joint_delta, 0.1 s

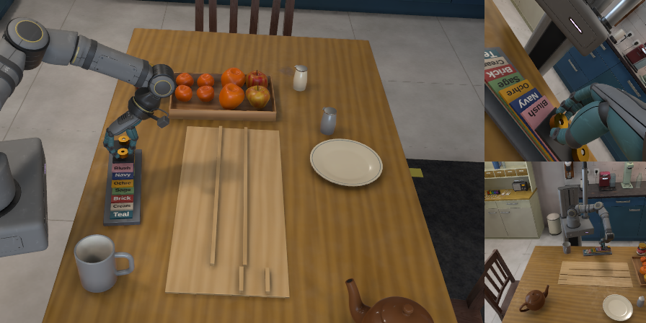R joints -70 75 -61 84 -113 -101 -5, 357 219 72, 0 0 -100, -100 1 0, 19, tips 12 23 104, 20 54 105, 5 55 105. Torso joints 562. Base. Camera 292 -963 1027, 23 73 -64, 96 -26 5

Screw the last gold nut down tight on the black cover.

R518447515621637557703485t503517495i498491497m500491497 B500500500
